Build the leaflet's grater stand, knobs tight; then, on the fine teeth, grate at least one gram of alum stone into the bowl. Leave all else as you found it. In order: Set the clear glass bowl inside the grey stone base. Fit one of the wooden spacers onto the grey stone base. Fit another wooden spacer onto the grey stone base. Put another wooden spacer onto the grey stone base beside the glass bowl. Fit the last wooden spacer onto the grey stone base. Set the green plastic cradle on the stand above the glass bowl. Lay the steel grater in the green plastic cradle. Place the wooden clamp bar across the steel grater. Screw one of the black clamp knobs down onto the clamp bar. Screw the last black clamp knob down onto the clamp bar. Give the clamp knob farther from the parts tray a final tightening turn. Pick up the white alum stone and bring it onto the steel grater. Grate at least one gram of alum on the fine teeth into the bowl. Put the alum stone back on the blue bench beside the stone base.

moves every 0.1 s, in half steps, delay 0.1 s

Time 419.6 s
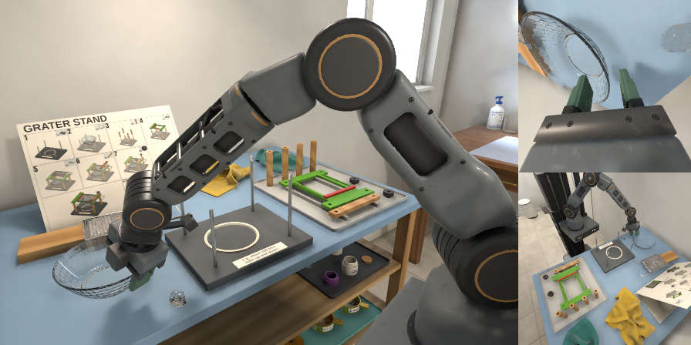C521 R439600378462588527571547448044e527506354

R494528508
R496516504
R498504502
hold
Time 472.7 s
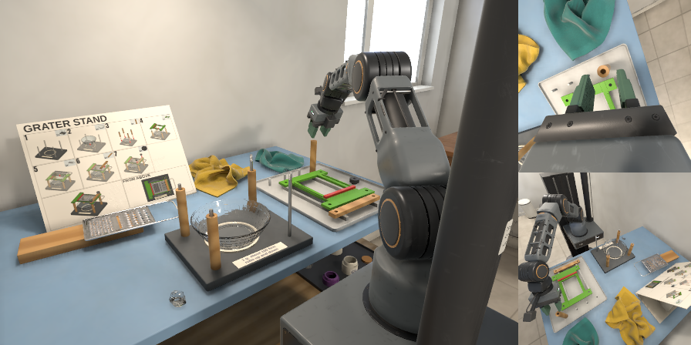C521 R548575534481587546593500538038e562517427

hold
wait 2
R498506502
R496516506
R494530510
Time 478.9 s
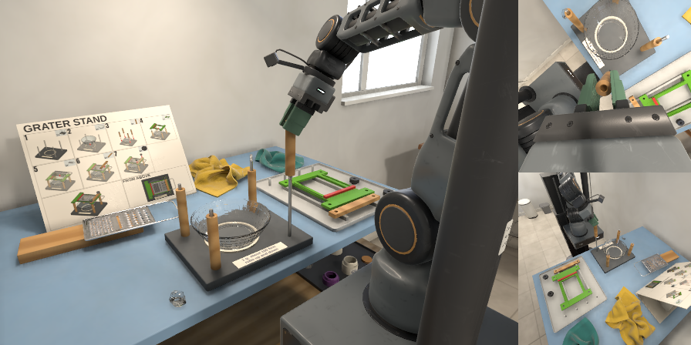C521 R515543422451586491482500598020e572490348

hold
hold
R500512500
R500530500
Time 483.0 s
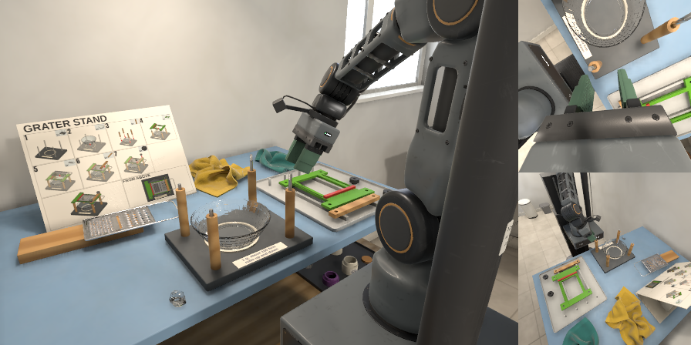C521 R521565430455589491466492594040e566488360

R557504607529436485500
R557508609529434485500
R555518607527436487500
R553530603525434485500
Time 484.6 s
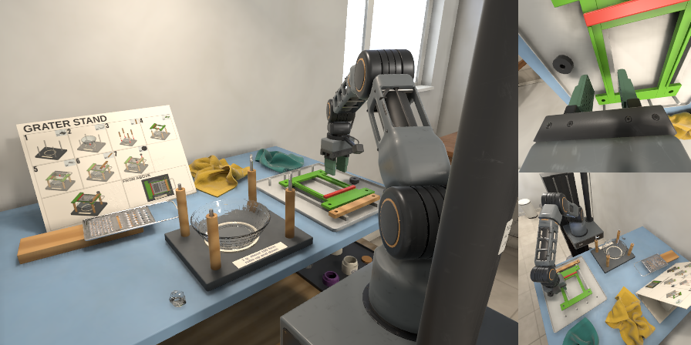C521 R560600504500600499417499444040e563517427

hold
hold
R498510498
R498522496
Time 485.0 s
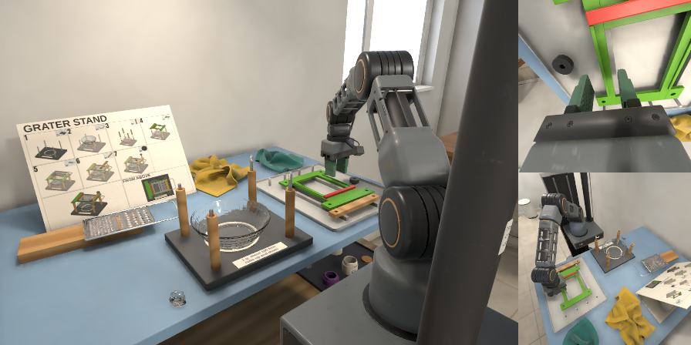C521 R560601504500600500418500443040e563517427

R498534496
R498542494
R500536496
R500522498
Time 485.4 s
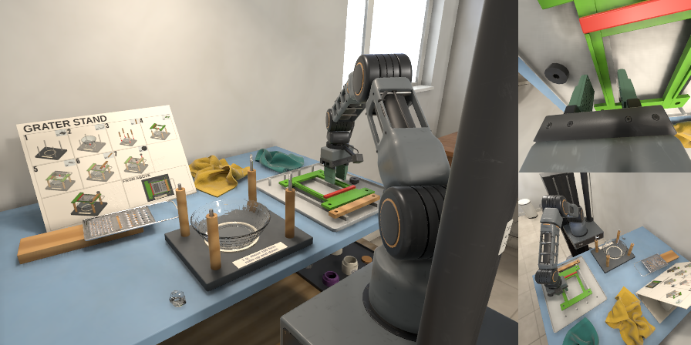C521 R560608503500600500417500444040e563519429

R500510500
hold
hold
hold
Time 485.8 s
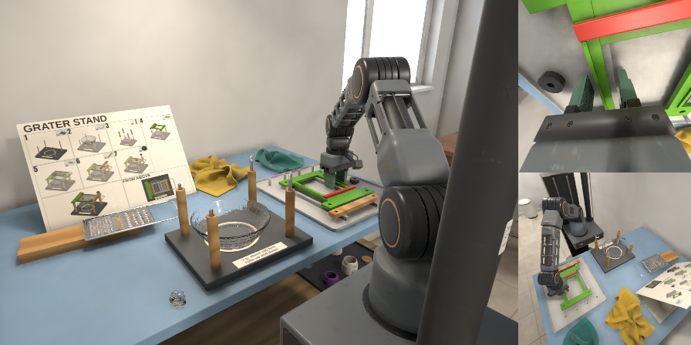C521 R560611503500600500417500444040e563520429

R500498500500498500460
hold
hold
hold
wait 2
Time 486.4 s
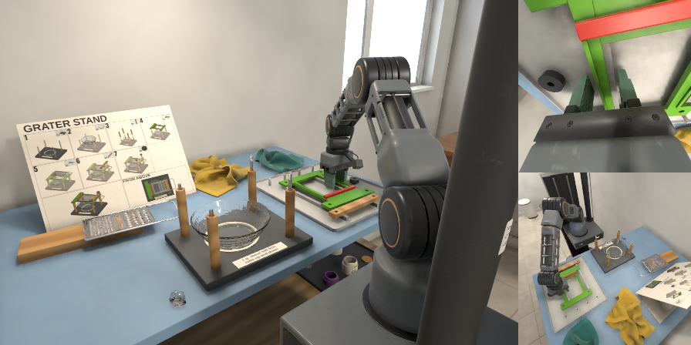C521 R560611503500600500418500443040e563520429

hold
hold
hold
hold
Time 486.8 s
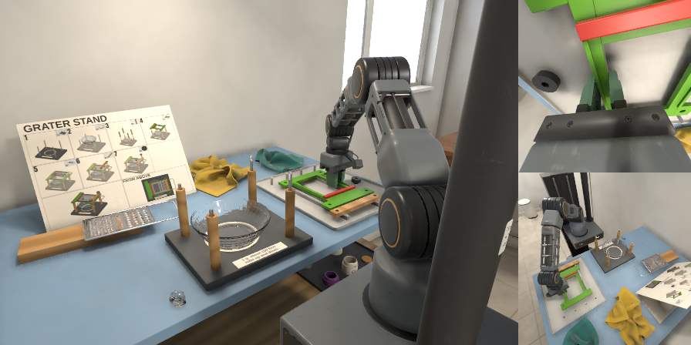C521 R560611503500600500418500443017e563520429

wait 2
R500496500500502500500
R500486498
R494466492500504500500
R485448479500512500500
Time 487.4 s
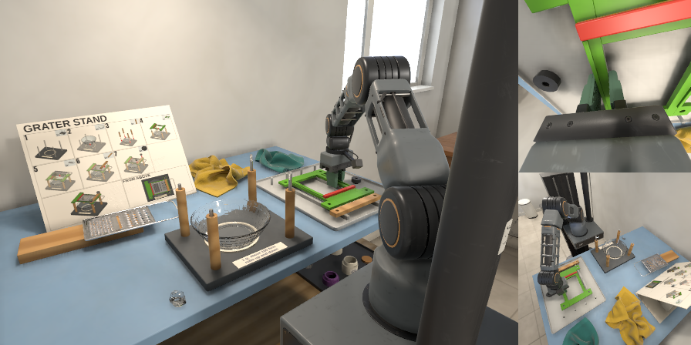C521 R560610503500600500418500443016e563519429

R472434463500520500500
R459424444500530500500
R449420431498538502500
R444420423498542502500
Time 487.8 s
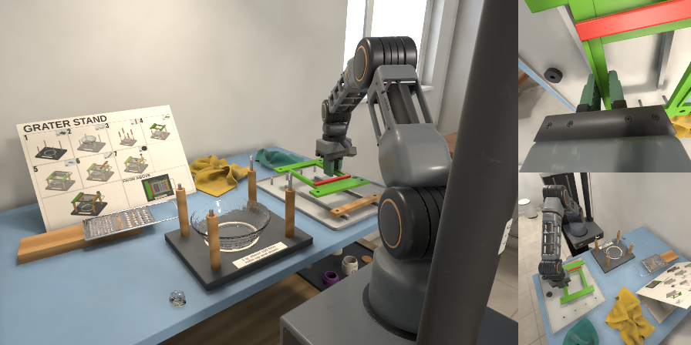C521 R554596495501600501410501457016e560509419

R440420419498544502500
R440418417498546500500
R440420417498546500500
R440422419498544502500
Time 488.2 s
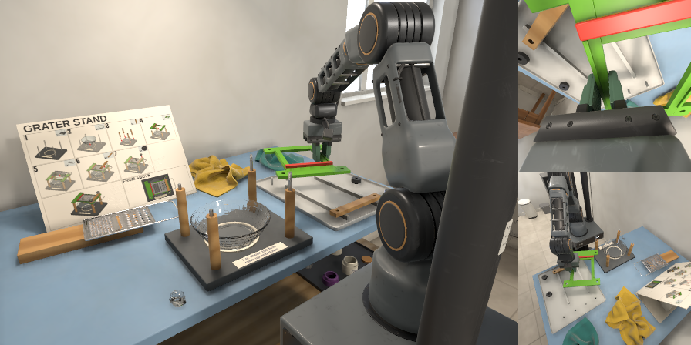C521 R541579478501600501401501489016e557496401

R438428417498546502500
R436442413498546502500
R433460408498544502500
R427478402500546502500
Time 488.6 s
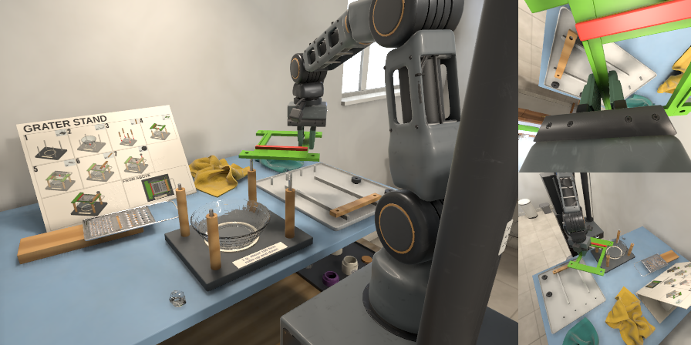C521 R528564459500600500403500523016e558490384

R425492400500546502500
R425502398498544502500
R425506398498544502500
R425508400498544502500
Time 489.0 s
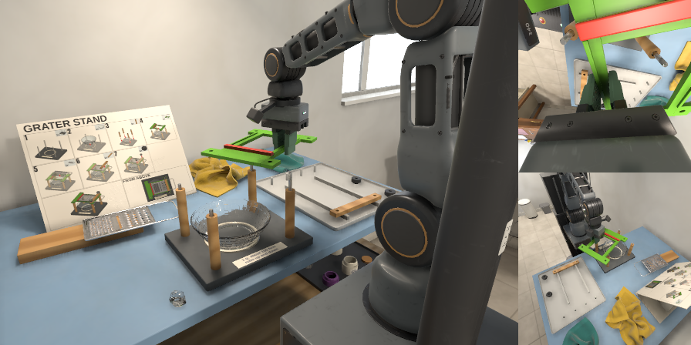C521 R513561437501600501417500555016e560488372

R433510408498540502500
R444514425500532502500
R459514446500524502500
R476512469498514502500
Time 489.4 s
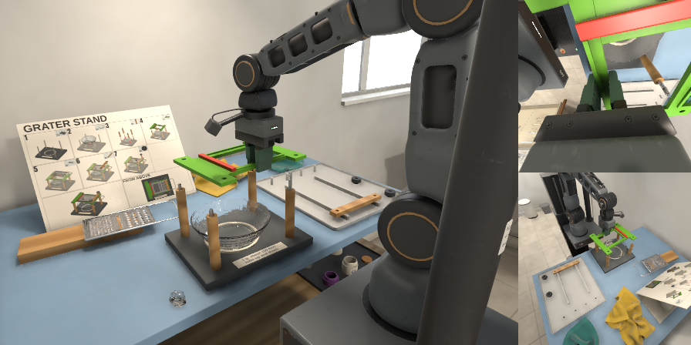C521 R499564418501600501436500577016e562488368

R489508485498506502500
R494504496
hold
hold
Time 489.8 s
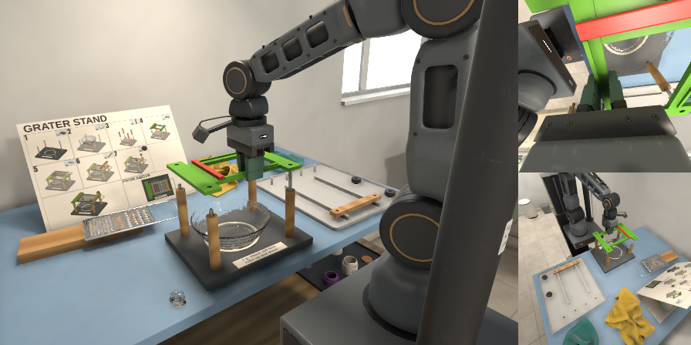C521 R495566413500600499442501581016e561488369

hold
R502500500502500500500
R502502500
R500502500
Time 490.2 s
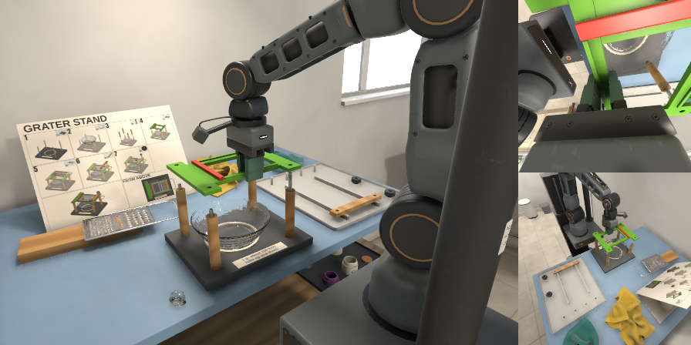C521 R496566413500600500442500581016e561488369

R500502502500502502500
hold
hold
hold
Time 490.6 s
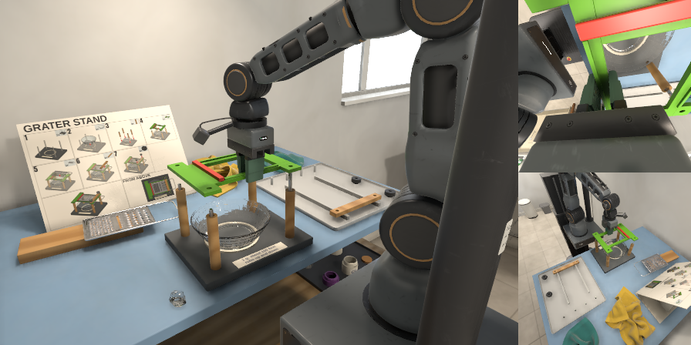C521 R496567414500600500443500582016e561488369

R500500500
R500504500
R500506500
R500506500
R500508500
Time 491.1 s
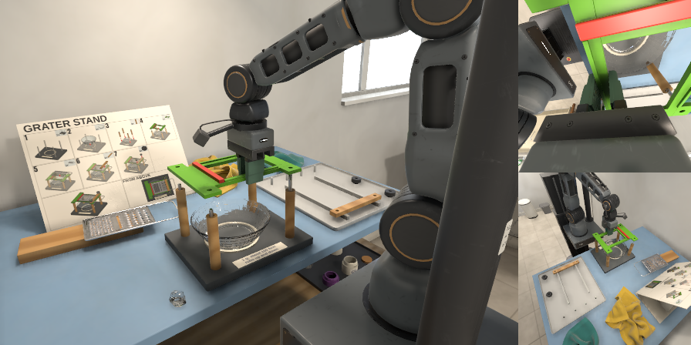C521 R496568413500600500443500582016e561488369

R500510500
R500510500
R500510500
R500510500
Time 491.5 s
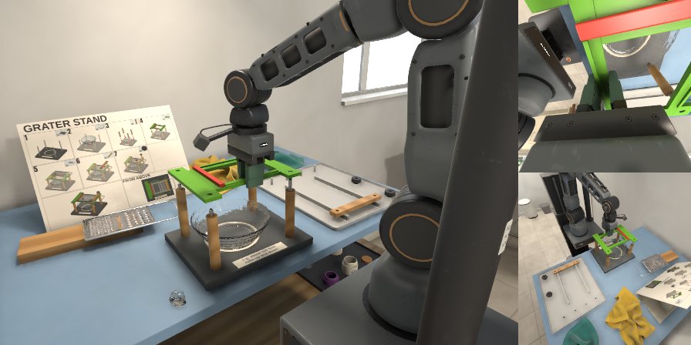C521 R496570413500600500443500582016e560488369

R500510500
R500510500
R500510500
R500508502
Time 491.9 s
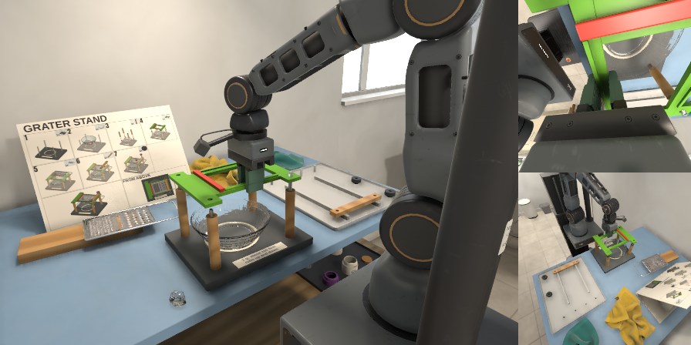C521 R496573413500600500443500582016e559488370

R500508500
R500510500
R500510500502498500500
R500510500
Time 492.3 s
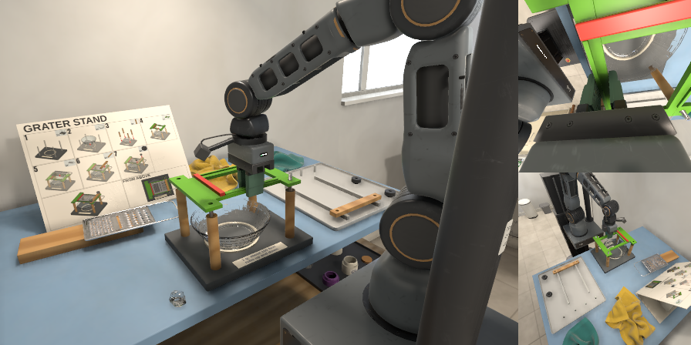C521 R495575414500600500442500582016e558488370

R500510500
R500510500
R500510500
R500510500
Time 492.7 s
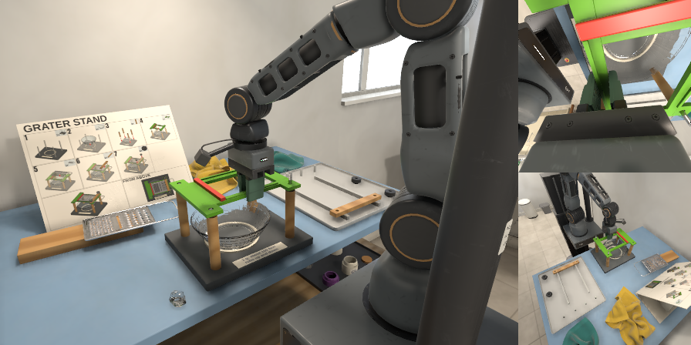C521 R496578414500600501442500581016e557488371

R500510500
R500510500
R500498500
hold
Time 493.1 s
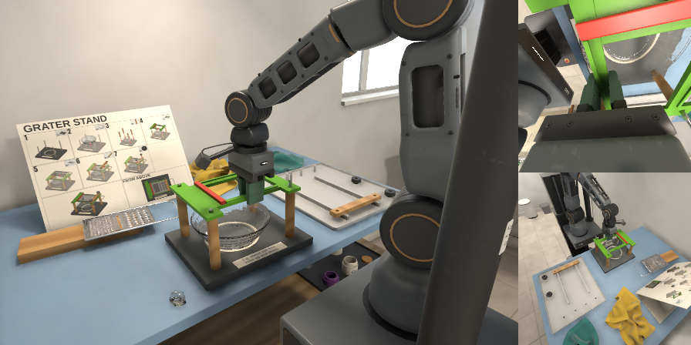C521 R496579413500600500442500581016e556488372

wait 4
R500500500500500500540
R500500500500500500540
R500500500500500500540
R500500500500500500540
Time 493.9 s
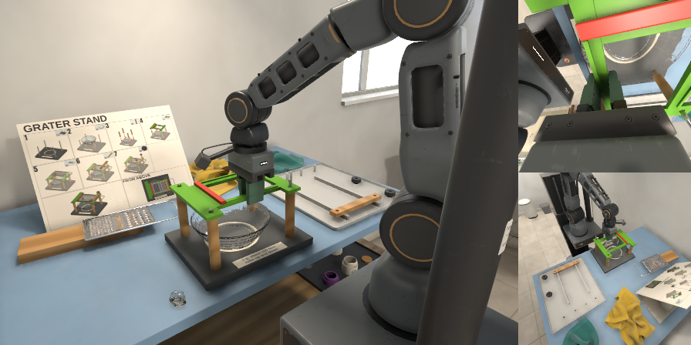C521 R495579413500600500442500582017e556488372

R500500500500500500540
R500500500500500500540
R500500500500500500533
hold
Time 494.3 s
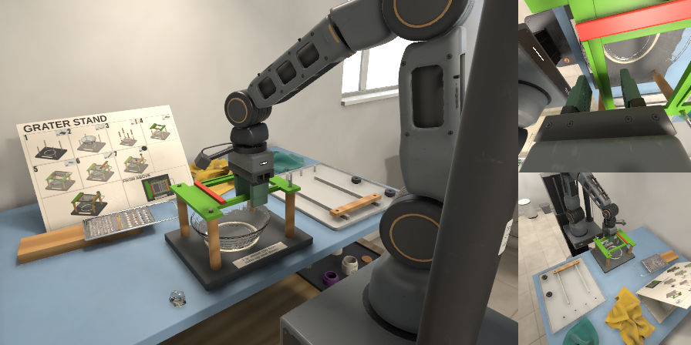C521 R495579413500600500442500582052e556488372

hold
hold
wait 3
R500494500
R500484500
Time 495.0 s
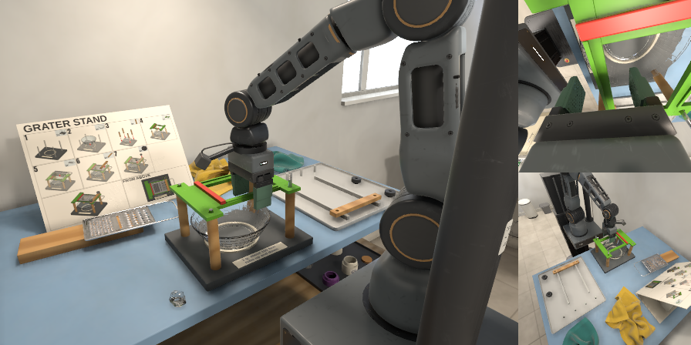C521 R495579413500600500442500582071e556488372

R498472502500496500500
R494462506500490500500
R481460515500478500500
R467464524500460500500
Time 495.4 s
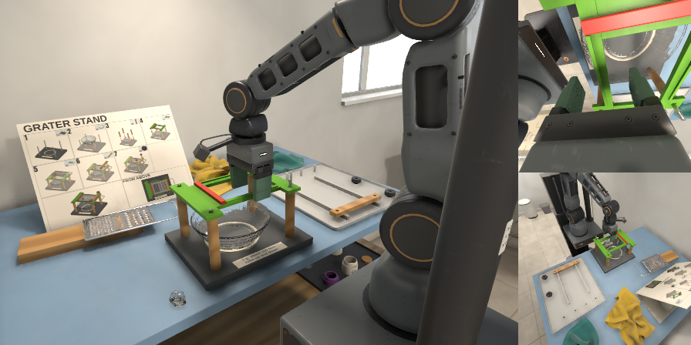C521 R495574414500600500439500579071e558488371

R450476534500442500500
R438488541500428500500
R432498545500420500500
R430500546500414500500
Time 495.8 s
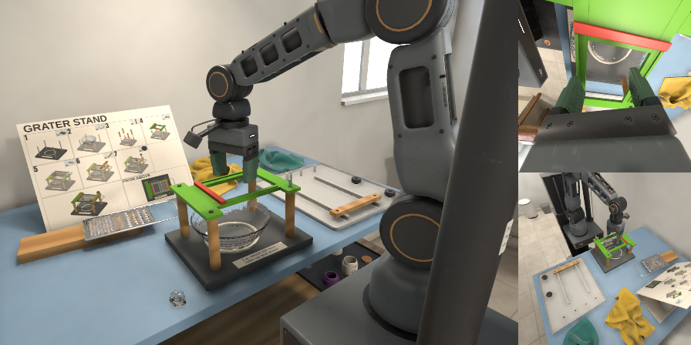C521 R485568421500600500412500548071e550490376

R430500546500414500500
R429500548502414500500
R429502548502414500500
R430502546500414500500
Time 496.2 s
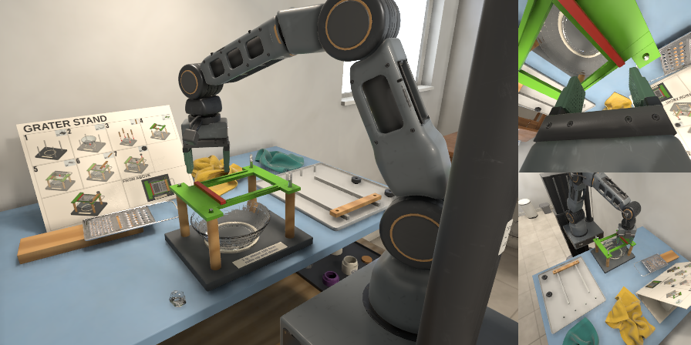C521 R469568431500600500401500485071e536496386

R432508547500414500500
R436518543500414500500
R442530539500414502500
R446544537502414502500
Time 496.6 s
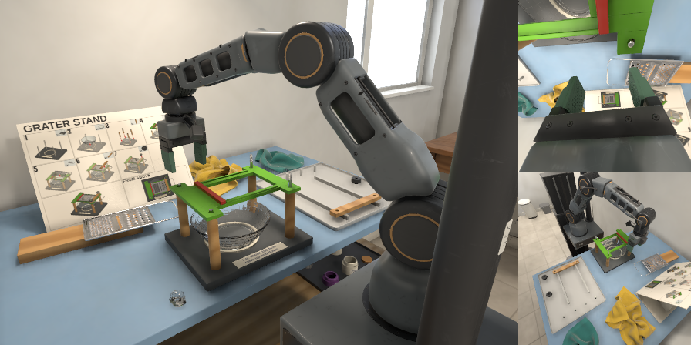C521 R454570441501600500431500428071e522506395

R450554534502414500500
R452562532500414500500
R454566530500416500500
R458566530502420502500
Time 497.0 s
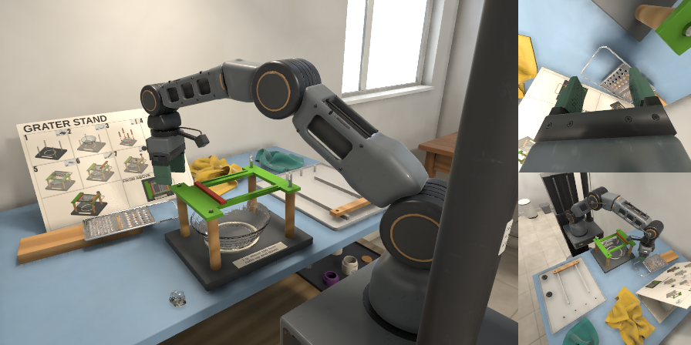C521 R442581449501600500490500401071e512521402

R463562524502432502500
R471554521500446500500
R481542513500464500500
R492528508500482502500
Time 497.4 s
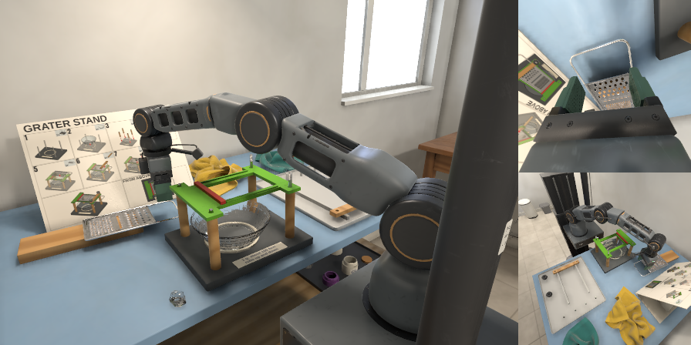C521 R434594454500600500541500409071e504538407

R498514502502494502500
hold
R498500500500500500500
hold
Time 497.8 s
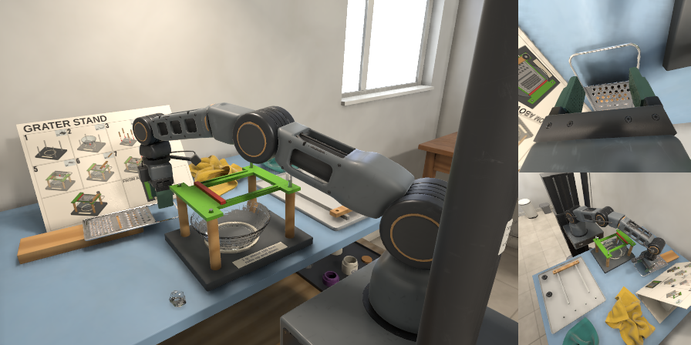C521 R433599455500600500548500413071e503541408

hold
R502502500
R502510500
R504522500
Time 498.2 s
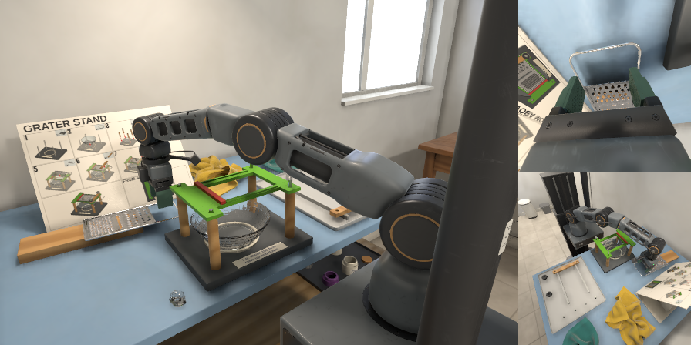C521 R433599455500600500549500413071e503542408

R504536498
R504542498
R502536500
R502522500
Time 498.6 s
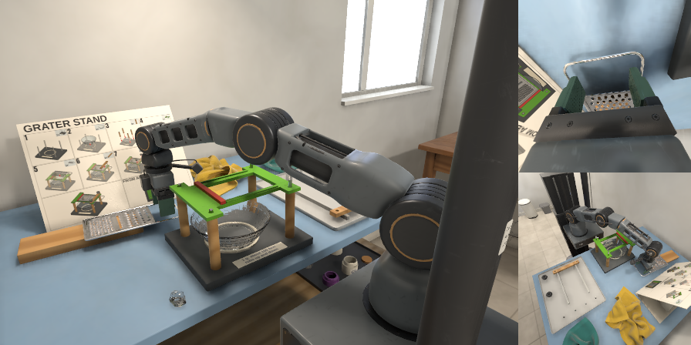C521 R433606455500600500548500413071e503542408

R502510500
R500502500
hold
hold
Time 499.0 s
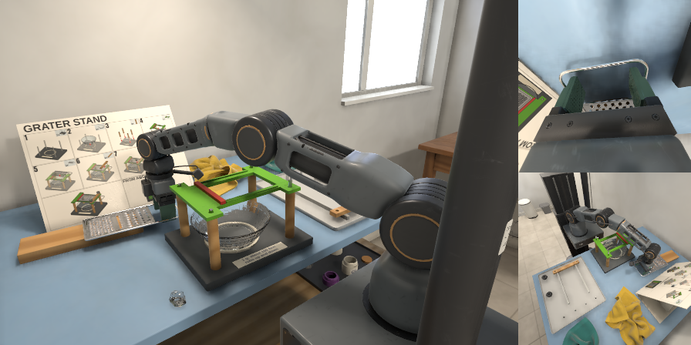C521 R434609455500600500548500413071e503543408

R500500500500502500520
hold
hold
hold
hold
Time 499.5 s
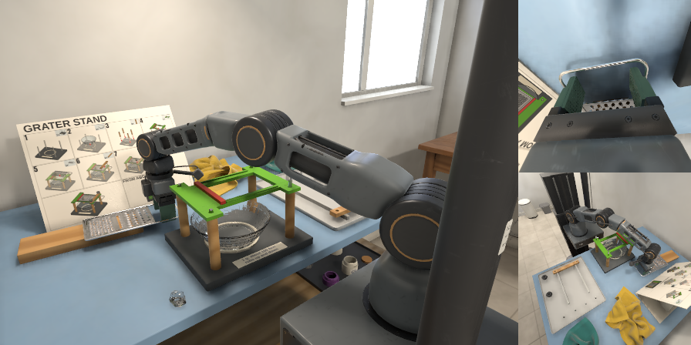C521 R434609455500600500548500412077e503543408

hold
hold
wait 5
R500494500
R502484500
